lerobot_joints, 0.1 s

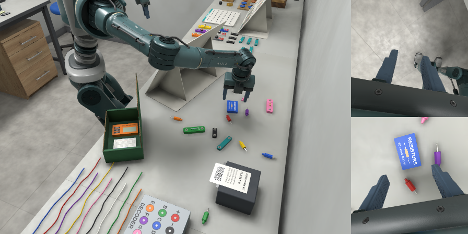R joints 77 67 -92 71 101 -69 -60, 496 -469 886, 10 19 -98, 87 -50 -1, 74. L joints 90 86 -100 131 77 -77 46, 345 343 948, 15 1 -99, 0 -100 -1, 40. Torso joints 424. Base. Camera -21 -1181 1558, 25 69 -68, 94 -34 0
{"right_j1.pos": 76.7, "right_j2.pos": 67.2, "right_j3.pos": -91.7, "right_j4.pos": 70.6, "right_j5.pos": 101.3, "right_j6.pos": -69.1, "right_j7.pos": -60.0, "right_grip.pos": 67, "left_j1.pos": 89.9, "left_j2.pos": 86.4, "left_j3.pos": -99.7, "left_j4.pos": 130.8, "left_j5.pos": 77.0, "left_j6.pos": -76.9, "left_j7.pos": 46.2, "left_grip.pos": 36, "t1.pos": 423.9, "forward.pos": 0.0, "left.pos": 0.0, "turn_left.pos": 0.0}

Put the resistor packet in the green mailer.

{"right_j1.pos": 76.2, "right_j2.pos": 65.8, "right_j3.pos": -91.9, "right_j4.pos": 68.8, "right_j5.pos": 101.6, "right_j6.pos": -68.2, "right_j7.pos": -61.2, "right_grip.pos": 67, "left_j1.pos": 89.9, "left_j2.pos": 86.4, "left_j3.pos": -99.7, "left_j4.pos": 130.8, "left_j5.pos": 77.1, "left_j6.pos": -76.9, "left_j7.pos": 46.1, "left_grip.pos": 36, "t1.pos": 424.4, "forward.pos": 0.0, "left.pos": 0.2, "turn_left.pos": 0.0}
